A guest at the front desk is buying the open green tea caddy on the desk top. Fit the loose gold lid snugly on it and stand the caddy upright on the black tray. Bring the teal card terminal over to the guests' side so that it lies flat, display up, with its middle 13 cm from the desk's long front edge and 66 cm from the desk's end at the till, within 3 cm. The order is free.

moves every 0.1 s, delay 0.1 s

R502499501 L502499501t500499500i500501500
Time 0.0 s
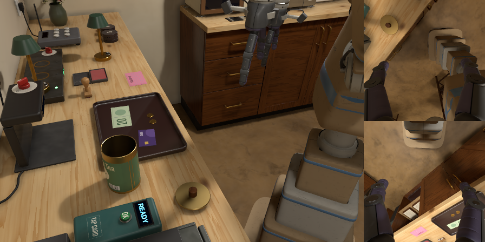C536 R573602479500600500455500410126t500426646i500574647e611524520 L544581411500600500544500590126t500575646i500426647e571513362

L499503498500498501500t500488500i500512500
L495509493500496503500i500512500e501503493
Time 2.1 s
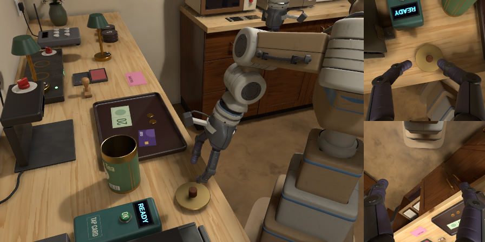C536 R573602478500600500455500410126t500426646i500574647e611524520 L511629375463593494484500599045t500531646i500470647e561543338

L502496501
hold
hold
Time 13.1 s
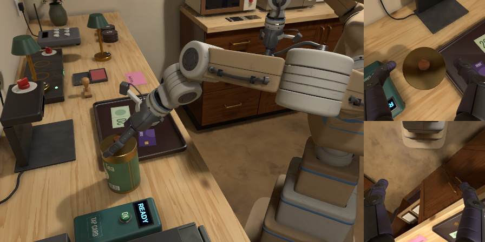C536 R573617478500600500455500410126t500426646i500574647e606544521 L463620394433572518526500597104t500560646i500440647e552557347

hold
L502498501500500500500
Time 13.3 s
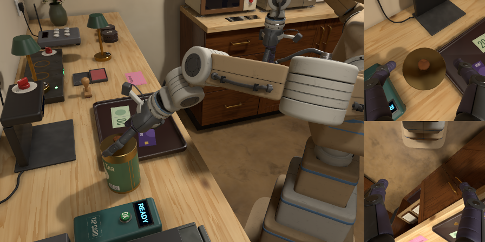C536 R573617479500600500455500410126t500426646i500574647e606544521 L463620394431570520528500596104t500560646i500440647e553559344

hold
hold
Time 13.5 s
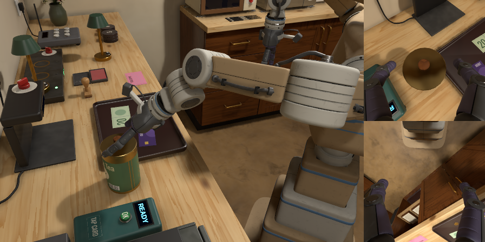C536 R573617479500600500455500410126t500426646i500574647e606544521 L463620394431569520528500596104t500560646i500440647e553559344

hold
hold
L502506499
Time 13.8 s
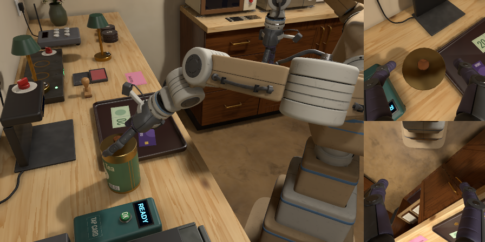C536 R573617479500600500455500410126t500426646i500574647e606544521 L463620394431570520528500596104t500560646i500440647e553559344

L502514499
L502523499
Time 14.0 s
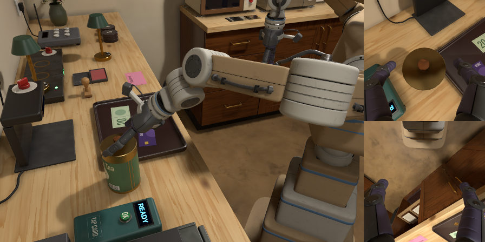C536 R573617479500600500455500410126t500426646i500574647e606544521 L463621394431570520528500596104t500560646i500440647e552559344

L502526499
L502523499
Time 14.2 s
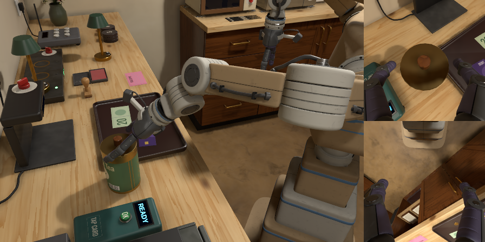C536 R573617479500600500455500410126t500426646i500574647e606544521 L463626393431570520528500596104t500560646i500440647e552561344

L503516499
L503508500
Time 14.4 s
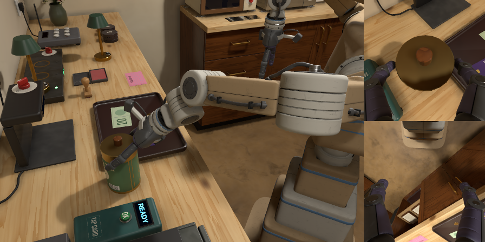C536 R573617479500600500455500410126t500426646i500574647e606544521 L463631393431570520528500596104t500560646i500440647e551563344

hold
hold
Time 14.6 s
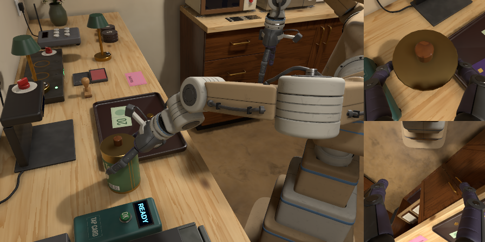C536 R573617479500600500455500410126t500426646i500574647e606544521 L464634393431570520528500596104t500560646i500440647e550564344

Lt500494500i500506500
Lt500488500i500512500
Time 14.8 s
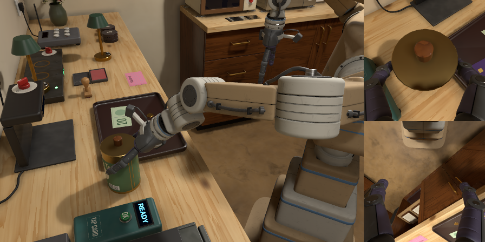C536 R573617479500600500455500410126t500426646i500574647e606544521 L464634393431570520528500596104t500560646i500440647e550565344

Li500512500
Lt500493500i500512500
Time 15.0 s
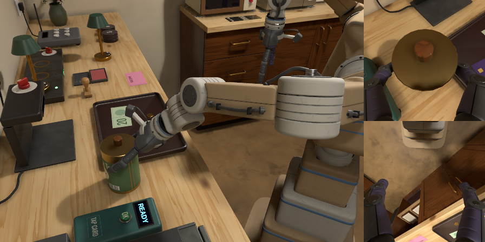C536 R573617479500600500455500410126t500426646i500574647e606544521 L464634393431570520528500596088t500552646i500448647e550565344

Lt500508500i500512500
Lt500501500i500509500
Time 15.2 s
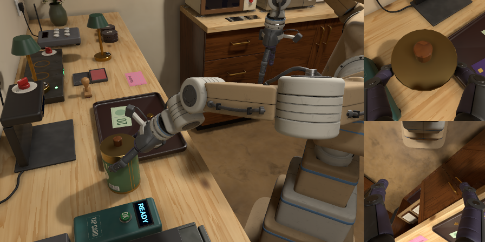C536 R573617479500600500455500410126t500426646i500574647e606544521 L464634393431570520528500596082t500550646i500451647e550565344

Lt500485500i500525497
Lt500467497i500537492
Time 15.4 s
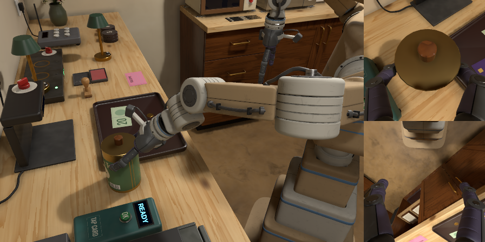C536 R573617478500600500455500410126t500426646i500574647e606544521 L464634393431570520528500596082t500555646i500456647e550565344

Lt500466496i500541489
Lt500463494i500547486
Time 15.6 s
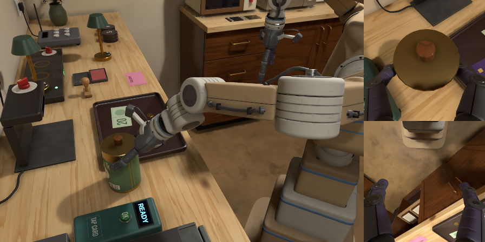C536 R573617479500600500455500410126t500426646i500574647e606544521 L464634393431570520528500596078t500551646i500456647e550565344

Li500548485
Lt500465494
Lt500466495
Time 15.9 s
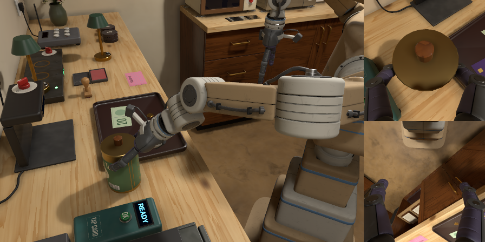C536 R573617479500600500455500410126t500426646i500574647e606544521 L464634393431570520528500596078t500549646i500455647e550565344

L501497500
L501490500
L501481502
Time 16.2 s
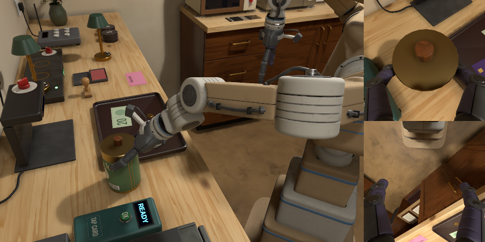C536 R573617479500600500455500410126t500426646i500574647e606544521 L463634393431570520528500596078t500549646i500455647e550564344

L500468508500501501500e501491504
L499461515e499484511
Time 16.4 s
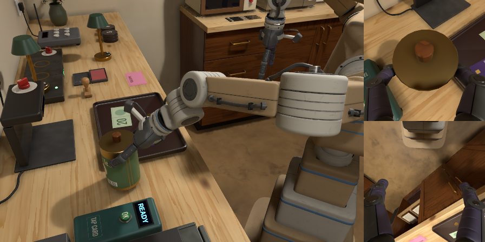C536 R573617478500600500455500410126t500426646i500574647e606544521 L463630393431570520528500596077t500549646i500456647e551563344

L496464528500502500500
L492473540500504500500
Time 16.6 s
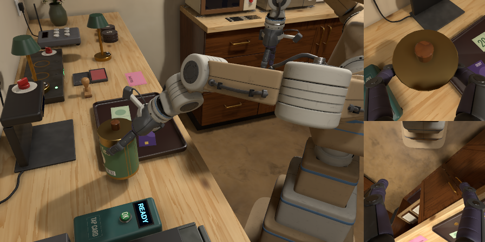C536 R573617478500600500455500410126t500426646i500574647e606544521 L462621397431569521529500596077t500549646i500456647e551560345

L491488546500504500500
L490498549500504501500
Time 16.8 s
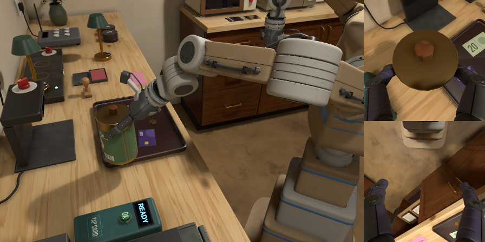C536 R573617479500600500455500410126t500426646i500574647e606544521 L460617406432570523532500595077t500549646i500456647e549555352

L490505549501505501500
L490508549501505501500
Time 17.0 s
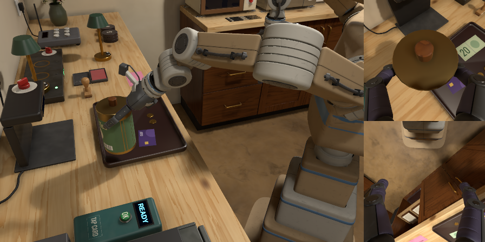C536 R573617479500600500455500410126t500426646i500574647e606544521 L458618416433570525535500594077t500549646i500456647e545553360

L491510546500504500500
L492511543500504500500
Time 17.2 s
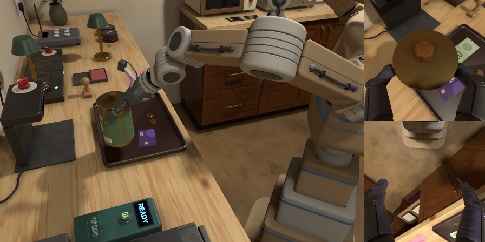C536 R573617478500600500455500410126t500426646i500574647e606544521 L456621427433569527538500592077t500549646i500456647e541553368

L495510531
L498509518501502501500
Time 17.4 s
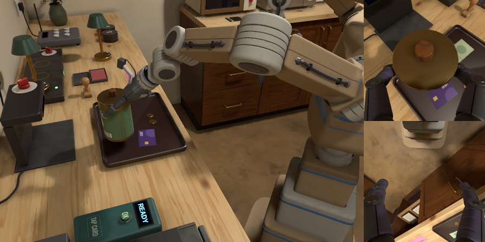C536 R573617479500600500455500410126t500426646i500574647e606544521 L454623435435570529540500591077t500549646i500456647e538554377

L500505507
hold
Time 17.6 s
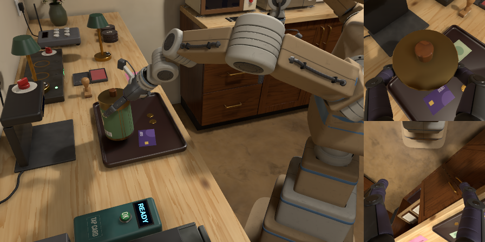C536 R573617479500600500455500410126t500426646i500574647e606544521 L453626438435569530541500591077t500549646i500456647e537556380

hold
hold
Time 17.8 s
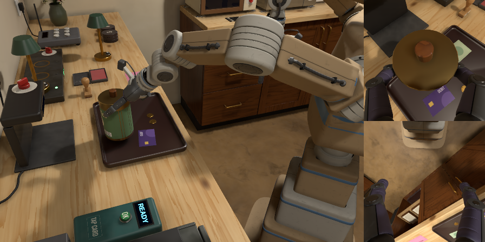C536 R573617478500600500455500410126t500426646i500574647e606544521 L453626438434569530541500591077t500549646i500456647e537556380

hold
hold
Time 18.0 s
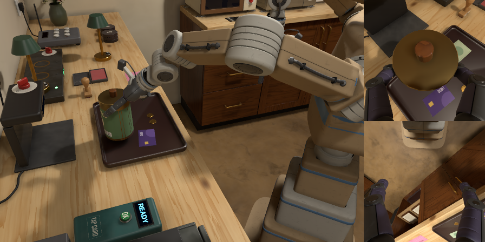C536 R573617479500600500455500410126t500426646i500574647e606544521 L453626438434569530541500591077t500549646i500456647e537556380

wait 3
L502502501
L501508503
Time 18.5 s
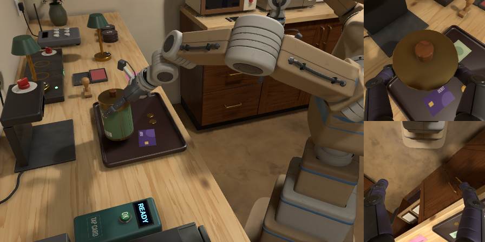C536 R573617479500600500455500410126t500426646i500574647e606544521 L453626438434569530541500591077t500549646i500456647e537556380

L501511504e494512504
L501511504
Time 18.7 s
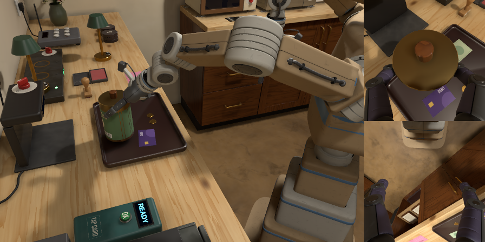C536 R573617479500600500455500410126t500426646i500574647e606544521 L453627438434569530541500591077t500549646i500456647e536557381

L501508502
L501504501t500474497i500538491
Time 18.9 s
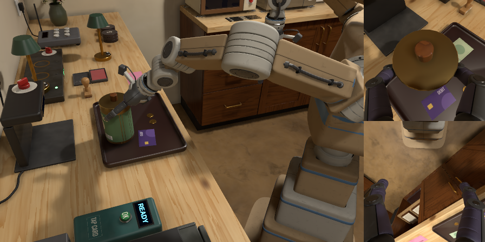C536 R573617479500600500455500410126t500426646i500574647e606544521 L453630439435569530541500591077t500549646i500456647e535559381

Lt500491500i500513499
Lt500501500i500499500
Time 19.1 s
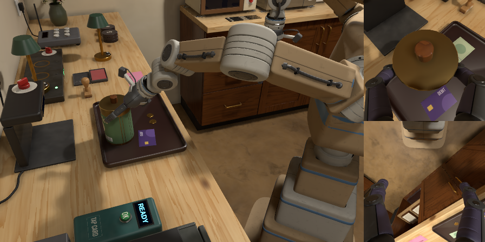C536 R573617479500600500455500410126t500426646i500574647e606544521 L453632440434569530541500591077t500549646i500455647e535560381

Lt500503500i500497500
Lt500505500i500496500
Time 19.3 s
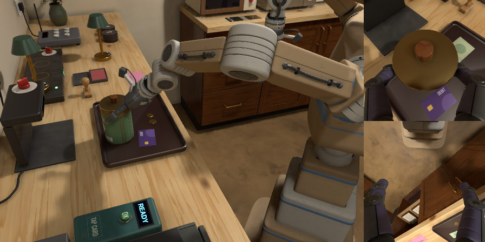C536 R573617479500600500455500410126t500426646i500574647e606544521 L453632440434569530541500591079t500550646i500454647e535560382

L502498500t500514500i500485500
Lt500511500i500487500
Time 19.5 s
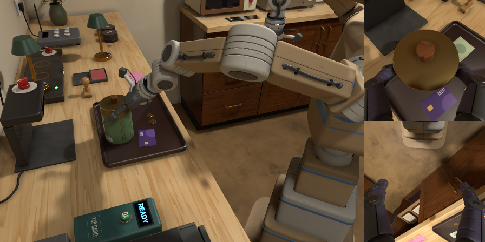C536 R573617479500600500455500410126t500426646i500574647e606544521 L453632440434569530541500591084t500553646i500452647e534560382

Lt500505500i500491500
Lt500498500
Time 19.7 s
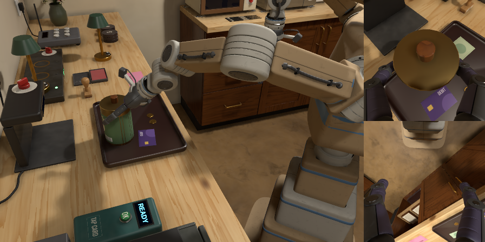C536 R573617478500600500455500410126t500426646i500574647e606544521 L453632439434569530541500591104t500563646i500442647e535560381

hold
L502497500t500501500i500498500
L505489498
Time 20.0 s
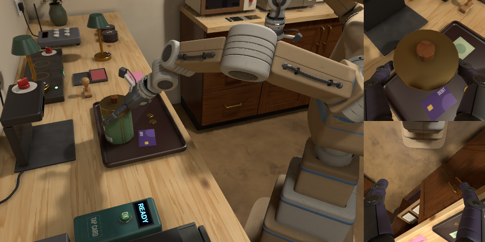C536 R573617479500600500455500410126t500426646i500574647e606544521 L453632440434569530541500591104t500561646i500440647e535560381

L509479496
L515467490500499499500e509486486
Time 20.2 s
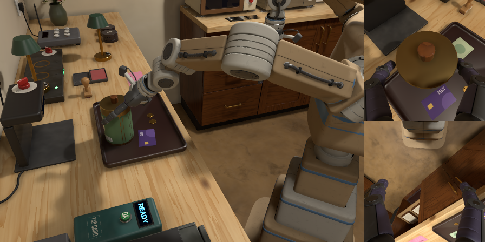C536 R573617479500600500455500410126t500426646i500574647e606544521 L454630439434569530541500591108t500563646i500438647e535559381

L519459483499497498500e512485479
L521459471499494496500
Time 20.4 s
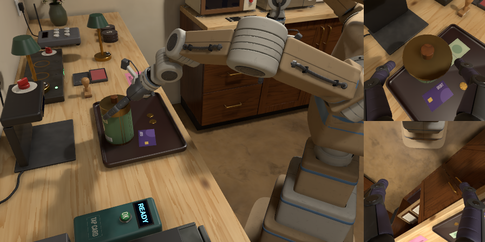C536 R573617479500600500455500410126t500426646i500574647e606544521 L456625437434569530541499591108t500563646i500438647e537556378

L519468460499491493500
L515484451500488491500
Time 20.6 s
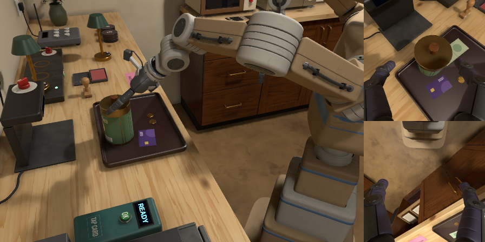C536 R573617479500600500455500410126t500426646i500574647e606544521 L461615429435572526536499593108t500563646i500438647e540552372

L509500447499486489500
L505512446499486489500
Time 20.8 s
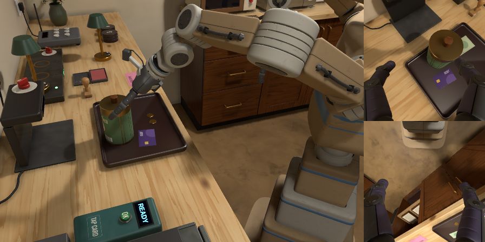C536 R573617479500600500455500410126t500426646i500574647e606544521 L463613419438576521528496596108t500563646i500438647e544550367

L504516446499486489500
L504518447499485489500
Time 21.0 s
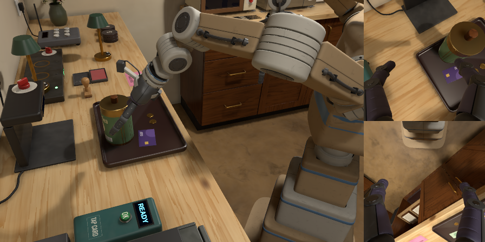C536 R573617478500600500455500410126t500426646i500574647e606544521 L464615410442580516520495598108t500563646i500438647e545550363

L503518446499485489500e497511492
L503518446499485489500e496512494
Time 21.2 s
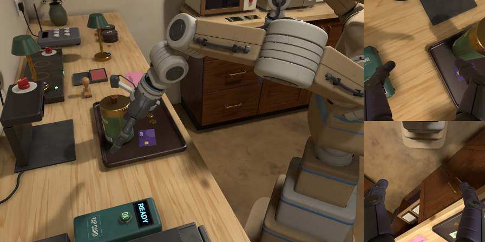C536 R573617478500600500455500410126t500426646i500574647e606544521 L464621396448585508507494600108t500563646i500438647e546552360

L503518446499485489500e495509499
L503519447498486490500e494507504
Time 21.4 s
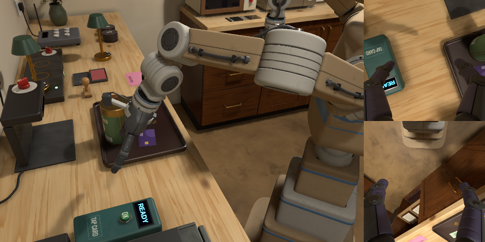C536 R573617478500600500455500410126t500426646i500574647e606544521 L464625384455589503496494600108t500563646i500438647e545554358

L503519447498486490500e491509507
L503520451499486490500e488514509
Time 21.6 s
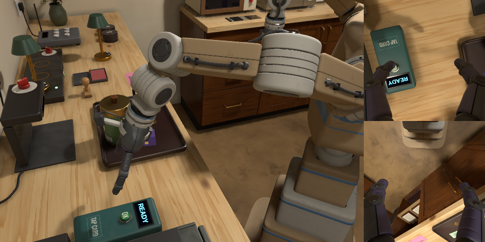C536 R573617478500600500455500410126t500426646i500574647e606544521 L465628375460592499488496599108t500563646i500438647e545555358

L503522454499487491500
L502521467499491494500
